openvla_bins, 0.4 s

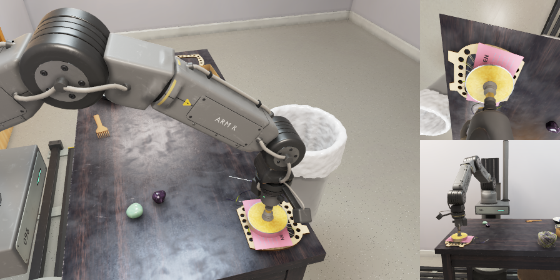R 120 160 706, 1 78 62, -79 39 -48, 0. Base. Camera 596, -1 -78 -63

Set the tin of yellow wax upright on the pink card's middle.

128 128 128 128 128 128 255 128 128 128
